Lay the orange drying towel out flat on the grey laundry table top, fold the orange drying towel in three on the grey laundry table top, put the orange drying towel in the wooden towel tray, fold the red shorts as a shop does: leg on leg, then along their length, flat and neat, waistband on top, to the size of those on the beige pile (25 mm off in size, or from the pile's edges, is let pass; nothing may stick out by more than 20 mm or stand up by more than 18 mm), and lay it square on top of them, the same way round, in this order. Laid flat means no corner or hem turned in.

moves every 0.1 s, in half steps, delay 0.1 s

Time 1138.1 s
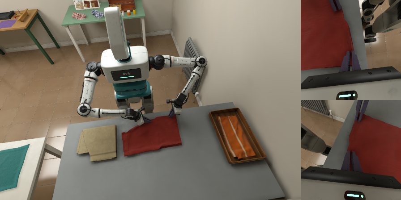C555 R484784390550585519536500407007e377709376 L530786403474597496487500599008e585689464

R456500481500490500500
R458500479500490500500
R456502479502490502500
R456502479502490502500
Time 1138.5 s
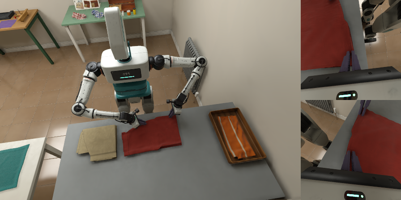C555 R474784386548585523543500410007e369708377 L530786403474597496487500599008e585689464

R458500479500490500500
R456500477500490500500
R455500475500490500500
R455500473500492500500e473490507
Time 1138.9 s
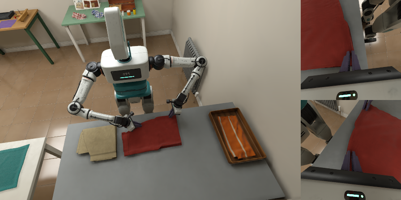C555 R464784381546585527550500413007e362708379 L530786403474597496487500599008e585689464

R453502472500492500500
R453502472500492500500
R455502475
R461500473500502502500
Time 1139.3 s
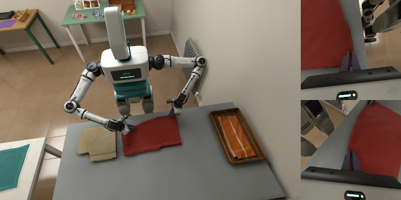C555 R454784375545584529554500416007e356707382 L530786403474597496487500599008e585689464

R465500472500508502500
R467500472500512500500
R465502474500512500500
R465500474500512500500
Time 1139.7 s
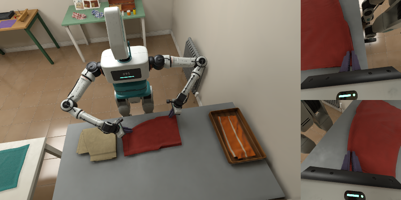C555 R447784370547585526549500413007e352706384 L530786403474597496487500599008e585689464

R467500474500512500500e477486509
R472500481500516500500e477488511
R475500487500518502500
R477502493500520502500
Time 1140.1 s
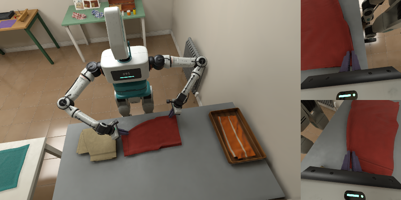C555 R440784365549585520537500407007e345704387 L530786403474597496487500599008e585689463

R477502491500520500500
R477502491500520500500
R479500493500518500500
R486504496500510500500
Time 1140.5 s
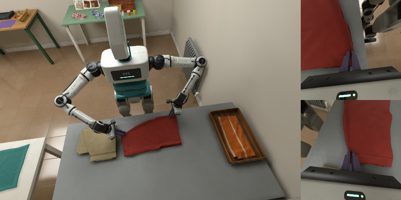C555 R435784363552585513525500403007e340703391 L530786403474597496487500599008e585689463

R496506498
R500506498
R500508500
hold
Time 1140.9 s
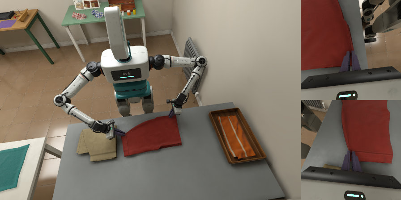C555 R434784363552584511522500402007e338703392 L530786403474597496487500599008e585689463

hold
L500488500
L500470500
L500462500
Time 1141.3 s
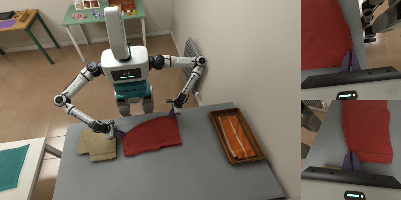C555 R434784363552584511522499402007e338703392 L530783404474597496487500599008e585688465

L494462497
L461476489499494508500
L428492480496490516500
L410498475496490520500
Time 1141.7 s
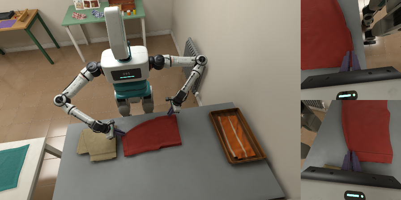C555 R434784363552584511522499402007e338703392 L522777401469595494483501599008e585689463

L408498475496490520500
L408498475496488520500e495516453
L410498475496488520500
L410498475496488520500
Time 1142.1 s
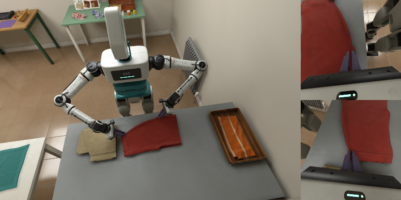C555 R434784363552584511522499402007e338703392 L502777396456589488475501597008e584693453

L416500480496490518500
L447508486497494512500
L483518494
L500524500
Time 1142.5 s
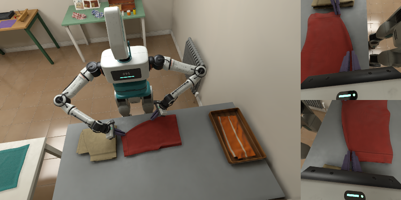C555 R434784363552584511522499402007e338703392 L490779393449585484470500595008e582698446

L502524500
L502524500
L502520500
L515512506500502500500
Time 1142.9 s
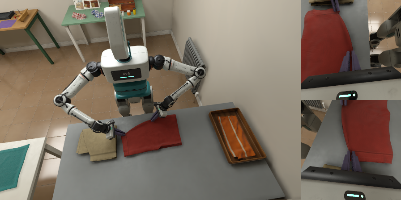C555 R434784363552584511522499402007e338703392 L491783393449585484470500595008e582699446

L531504512500504500500
L536502516500504500500
L536502516500504500500
L536500516500504500500
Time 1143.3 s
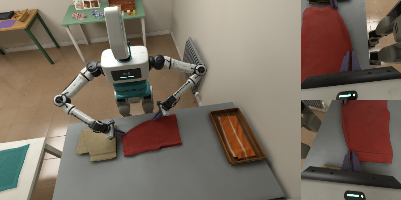C555 R434784363552584511522499402007e338703392 L497784396449585485472500596008e583697450

L536500516500506500500
L543500515500506498500
L549500512502506498500
L551500510502508500500
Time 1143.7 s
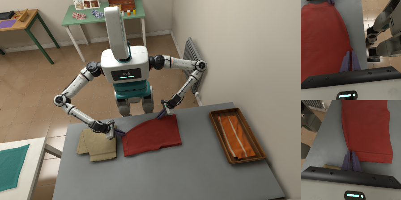C555 R434784363552584511522499402007e338703392 L506784400449585487476501597008e584693458

L551500510500508500500
L553502512500508500500
L553502512500508500500
L555502510500506500500
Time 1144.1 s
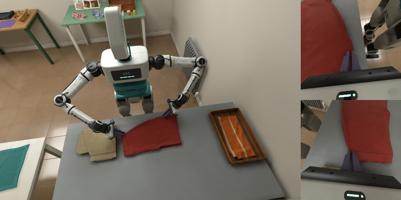C555 R434784363552584511522499402007e338703392 L519784402448585491483500599008e585689466

L559500509500504500500
L559500509
L560502507500504498500
L560502507
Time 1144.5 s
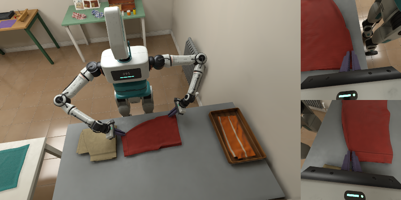C555 R434784363552584511522499402007e338703392 L532784404447585492486500599008e585686470

L556500506500502500500
L539502507500502500500
L522500503
L511480495
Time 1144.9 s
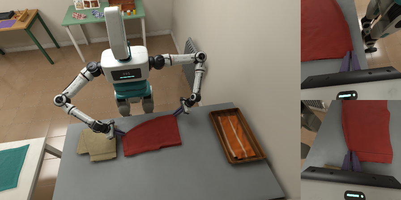C555 R434784363552584511522499402007e338703392 L540784406447585493487500599008e584685472

L507454491
L505442489e500494520
L505446491e498498518
L505468493
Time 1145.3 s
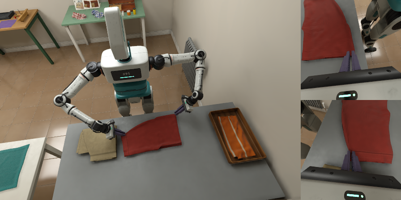C555 R434784363552584511522499402007e338703392 L542774404448585492487501599008e584683475

L502490498
hold
hold
R498488498500500502503 L473498471
R499468494500500502505 L446496441500500500505
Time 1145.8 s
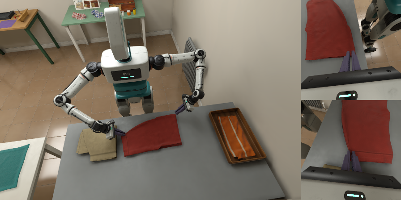C555 R434784363552584511522499402007e338703392 L542772404448585493487500599008e584683477

R501456492 L437496432
R503458490502500500506 L439496435500500500503
R510474463500502502500e523486478 L439496435
R518494432499506506500e545490463 L439498435
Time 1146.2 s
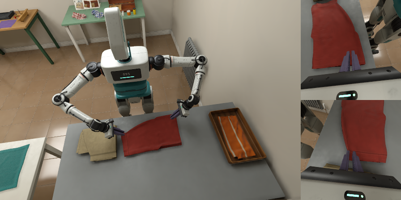C555 R434776361552585511522500402013e338700392 L530771390448585493487500599013e585689463

R522502418499506508500 L441498433
R520504418499506508500 L439496435e485514422
R520502416497506508500 L433500436
R520504416497506508503 L427504437
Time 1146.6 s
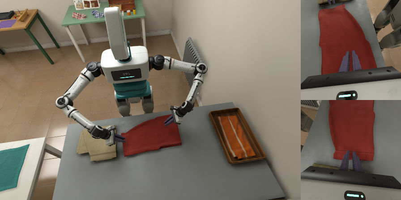C555 R438776345548587509518501402013e349699384 L516770376447585493487500599011e583693446

R520504418497506508500 L423506439500500500500
R519506424497506508500 L423504439500502500500
R512514453497504506500e548498483 L421504438
R502522484 L423504439
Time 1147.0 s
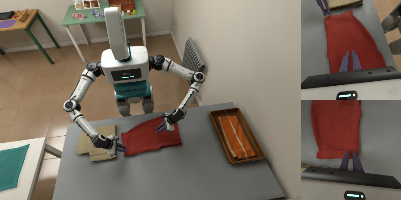C555 R443777326543590506514501401016e366700376 L498771360447585494488499599011e572698423

R496526498 L423504439498500500500
R498528500 L421506438e440510431
R500528500 L423506439e433506432
R500526500 L423506439498502500500e429506437
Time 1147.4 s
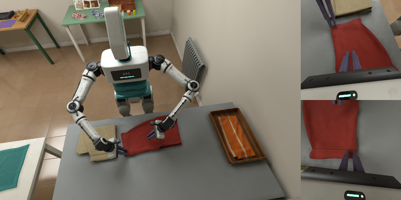C555 R443782325542591506513500401016e367702376 L482772348447585495489499599011e563701411

R500516500 L423504439
L423504439
L423506437500500500500
L426510441
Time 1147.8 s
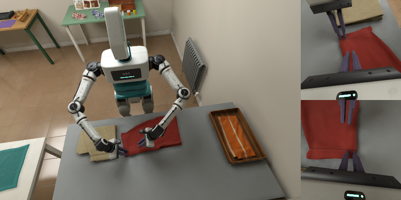C555 R443784325542591505513500401017e368704377 L463773333447585495490500600011e539703395

L450516462
L476526485498500500500
L489532495
L486532498
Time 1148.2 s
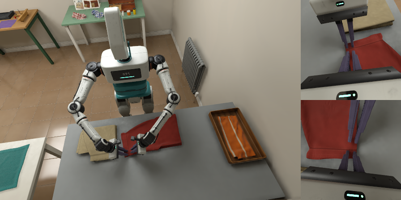C555 R443784325542590505513500401017e368704377 L454777327447585496491499600011e529705392

L484530498e484508500
L490528499
L518518504
L543508509500502500500
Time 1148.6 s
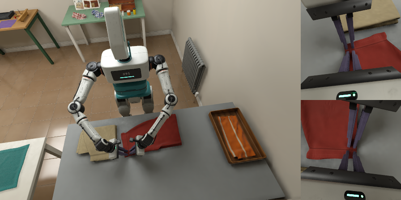C555 R443784325542590505513500401017e368703377 L451783326447585495490500600011e526708391

L557502511
L557502513
L561504513
L559504515500502500500
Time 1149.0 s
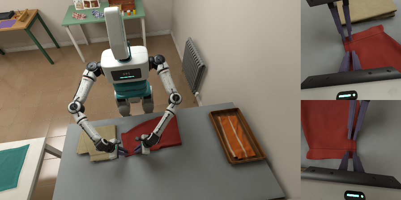C555 R444784325542590505513500401016e368704377 L463784329447585495491500600011e537709396

L557502513500500500500e542492517
L553500510500498500500
L551500508502496500500
L551502510502496500500
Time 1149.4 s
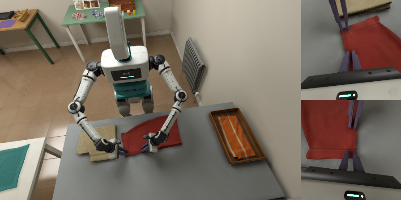C555 R444784325542590505513500401016e368704377 L475784332447585494490501600011e546708400

L551500510500496498500
L551500510500496498500
L552502506
L550502506
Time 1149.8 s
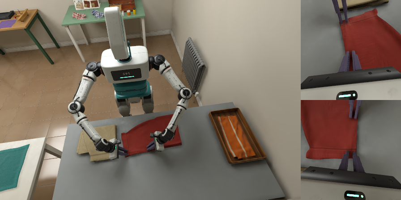C555 R444784325542590505513500401016e368704377 L485784334448585493487500599011e552707404

L550500504
L548500506e520492514
L548502506e520492516
L548500506e518496514
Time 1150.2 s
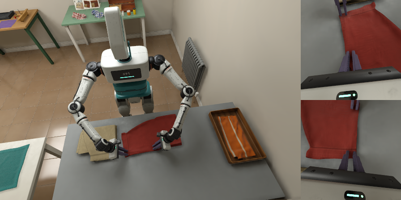C555 R444784325542590505513500401016e368704377 L496784335448585493487500599011e557707408

L545500509e518498516
L543502513500502500500e518496516
L540502517500504500500
L540500517
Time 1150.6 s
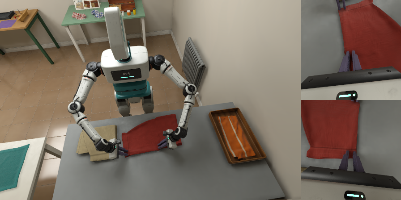C555 R444784325542590505513500401017e368704377 L506784337447585493488500599011e561706411

L538500517500502500500
L538502517500504500500
L541502513502502500500
L543500507502498500500
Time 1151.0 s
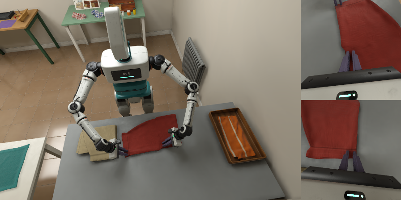C555 R444784325542590505513500401016e368704377 L514784341447585494490501600011e565706416

L546500505500496500500
L546500505
L545502507500498500500
L543502507500496500500
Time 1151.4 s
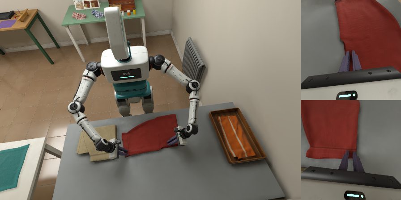C555 R444784325542590505513500401016e368704377 L524784343447585493488500599011e568706419

L545502507
L544500505e506494503
L526500503e502494496
hold
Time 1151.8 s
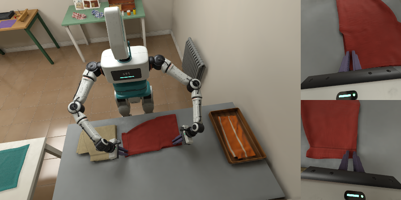C555 R444784325542590505513500401017e368704377 L535784344447584493487500599011e570705421

hold
hold
L520502502
L540500505
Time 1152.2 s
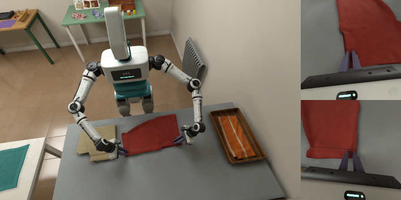C555 R443784325542590505513500401017e368704377 L536784345447585493487500599011e570705421

L548500506
L544502505
L530504503
L514504502
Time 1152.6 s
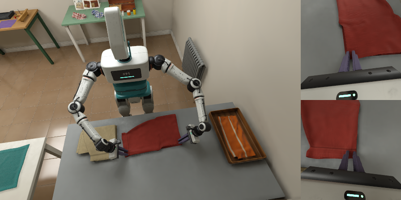C555 R444784325542590505513500401016e368704377 L545784346447584492487501599011e570705422

hold
hold
R499484506499508506507 L498478498501510492510
R501460510501516510514 L496454498502520486519
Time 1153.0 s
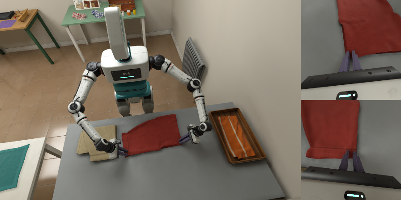C555 R443783326541591504511500401016e367702376 L546783346449586494490500599011e570704421

R505444513499518512500 L494442499502524484500
R506444515499520512511 L492446501500524484525e498464482
R521466531503526508500 L480468496498528486500e490472479
R535490548505532507506 L466492494495532489506
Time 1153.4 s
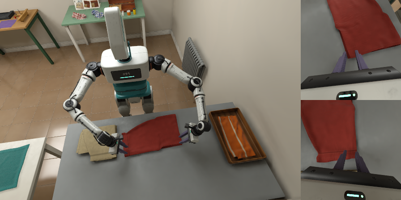C555 R445773329534594499497500400035e365695376 L544772346458591502506501600036e570698419

R544502555505534505500e513476493 L459502493495534493500
R546502558504536504505e519476492 L461502493493536493505
R544500557505538505500 L461502491493536493500
R544500557505538505506 L461502491493534493506
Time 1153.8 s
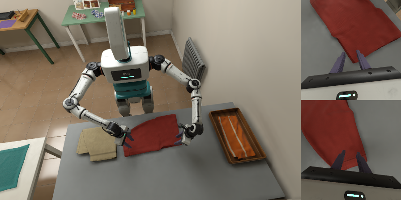C555 R454773341529595493471502404046e367690375 L536772344465593508532504595046e566697414

R544502555505536505500 L461502493493534491500
R544502555505536505505 L461502493493534491505
R542502557505536505500 L459502493493534493500
R544500557505536505506 L461502493493534493506
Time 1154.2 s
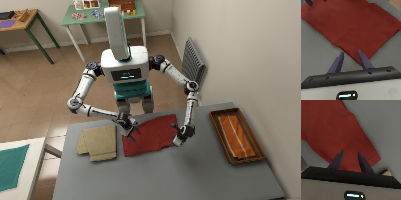C555 R465773355523597489443504418057e378688372 L526773342474596511559506581057e560697407

R544500557505536505500 L461502493493534493500
R544500555504538504505 L461502491493536491505
R542502555504538504500e566496500 L461502491493536491500e474490479
R544502557505536505506 L461502493495534493506e473490477
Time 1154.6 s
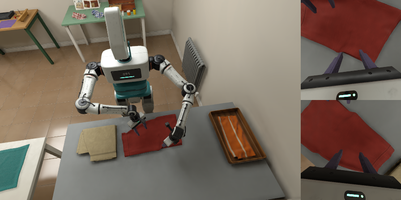C555 R473773366516598486425503434068e388688372 L518773341482598512576506564068e556697404

R544500557505536505500 L461502493495534493500
R544500557505536505505 L461502493493534493505
R542502555504536504500 L459502493493534493500
R544502557504536504506 L461502493493534491506
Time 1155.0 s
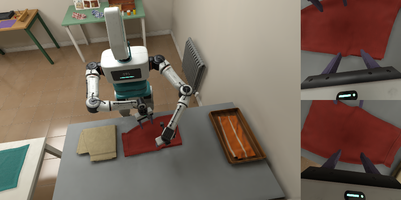C555 R484774380507599486408501460079e407689374 L508774339492599510592504539079e548695398

R544500555504536502500 L461502493493534491500
R540500551504534502500 L462502494493532493500
R524502533504520502500 L476502495496520498500
L494500497498506500500
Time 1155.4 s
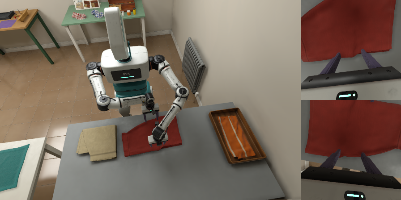C555 R491774390502599488402500482085e418691378 L501774338499600507598500518085e544695395

hold
hold
R502514498 L500516502
R502530496e502510502 L498532504
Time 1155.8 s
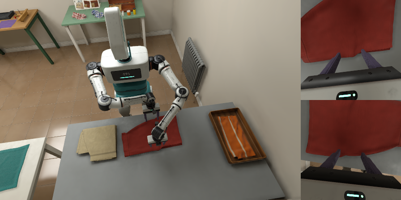C555 R492774390502599488402500482085e419691379 L501774338499600507598500517085e543695395

R500538496e505516505 L497540506
R500536498e505518505 L500536504
R500530498e502512502 L502530502
R500524500 L500524502
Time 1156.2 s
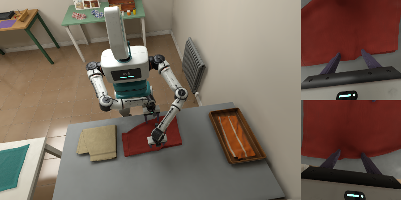C555 R492783389502599488402500482085e421695380 L501783339499600507598500518085e542699395

R500520500 L500520500
R500518500 L500518500
R498512498 L500512500
hold
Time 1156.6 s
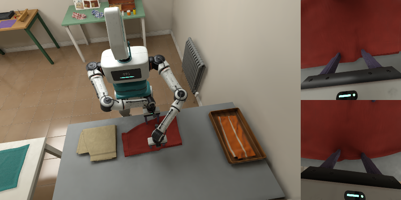C555 R492786389502599488402500482085e421697380 L501786339499600507598500517085e542701395

hold
hold
R500504498500500500490 L500506500502500500490
R500504498500500500490 L500506500502500500490
R498504498500500502490 L500506502500500498490
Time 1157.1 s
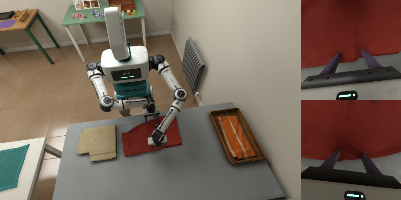C555 R492786389503599488402500482085e421697380 L501786339498600507598500518085e542701395

hold
hold
hold
R498504498500500500491 L502506500502500500490
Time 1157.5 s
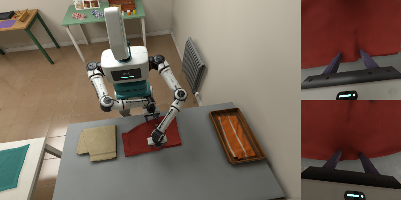C555 R492786389502599488402500482075e421697380 L501786339499600506598500517075e542701395

L502506500502500500490
L500506502500500500490
hold
L502506502502500498503
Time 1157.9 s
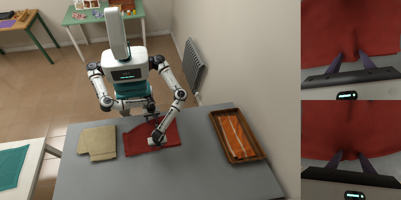C555 R492786389503599488402500482067e421697380 L501786339498600506598501517066e542701395

hold
R500504500498500502493 L502506500500500500490
L502506500500500500490
R498504500500500500493 L502506502502500500490
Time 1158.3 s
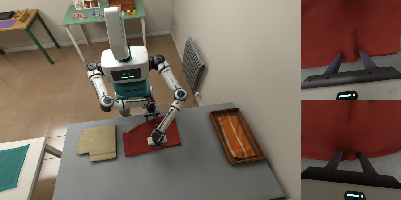C555 R492786389502599488402500482067e421697380 L501786339499600506599500517069e542701395

R498504500502500500504 Le496496498
R498504498500500500490 L500506500
hold
hold
